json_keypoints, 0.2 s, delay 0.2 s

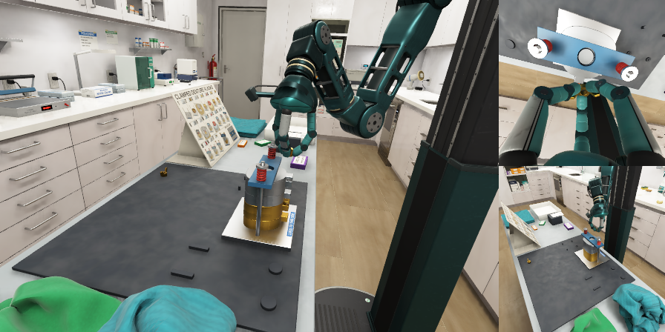R 376 232 1091, 0 -1 -100, -34 -94 1, 12, tips 0 -11 151, 14 8 152, -13 7 152. Base. Camera 397 826 1287, 10 -92 -38, -99 -13 5
{"arm": {"points": [375.7, 232.7, 1211.5, 381.5, 246.7, 1091.4, 370.7, 217.0, 1091.6], "thumb": [0.0, -11.2, 150.8], "index": [13.8, 8.0, 152.4], "middle": [-13.0, 7.5, 152.0]}, "base": [0.0, 0.0, 0.000]}

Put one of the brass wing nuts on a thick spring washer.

{"arm": {"points": [411.4, 291.4, 1236.1, 420.3, 315.6, 1116.2, 404.2, 267.1, 1116.1], "thumb": [0.0, 15.8, 132.8], "index": [-25.2, -12.0, 119.4], "middle": [26.0, -11.5, 118.0]}}
